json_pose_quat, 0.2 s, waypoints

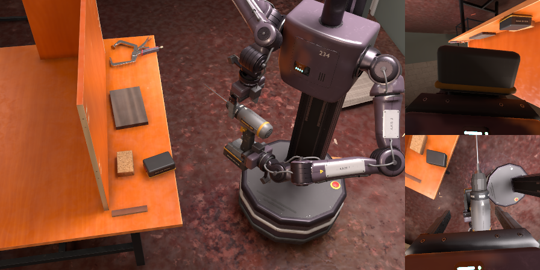R 409 -106 391, -2 -8 -100, -98 21 0, 102. L 406 -116 203, -20 -98 -10, 96 -21 16, 62. Camera 1380 408 1423, -56 -39 -73, -58 81 1
{"right": {"position": [0.409, -0.106, 0.391], "rotation": [0.032, 0.627, -0.778, 0.026], "gripper": 0.102}, "left": {"position": [0.406, -0.116, 0.203], "rotation": [0.466, 0.610, 0.421, -0.484], "gripper": 0.062}}

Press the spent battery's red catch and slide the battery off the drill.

{"right": {"position": [0.407, -0.115, 0.384], "rotation": [-0.055, 0.626, -0.776, -0.045]}, "left": {"position": [0.406, -0.117, 0.206], "rotation": [0.540, 0.662, 0.333, -0.399], "gripper": 0.052}}
